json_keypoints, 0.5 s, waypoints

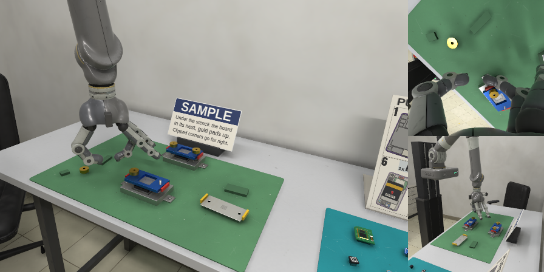R 467 -21 881, 0 0 -100, 88 -48 0, 27, tips 0 -26 158, 30 124 157, 0 24 160, -30 121 161. Camera 59 -571 1254, 77 49 -41, 56 -83 6
{"arm": {"points": [466.2, -20.7, 1001.4, 446.1, -9.3, 881.3, 487.3, -32.0, 881.5], "thumb": [0.0, -26.0, 157.8], "index": [30.3, 124.4, 156.9], "middle": [0.0, 24.3, 160.4], "ring": [-30.3, 120.7, 160.6]}}

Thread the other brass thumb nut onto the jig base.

{"arm": {"points": [447.7, 61.7, 977.9, 424.6, 68.3, 858.0, 469.8, 54.1, 857.9], "thumb": [0.0, -25.9, 157.8], "index": [30.3, 124.5, 156.8], "middle": [0.0, 24.8, 160.4], "ring": [-30.3, 125.8, 155.8]}}
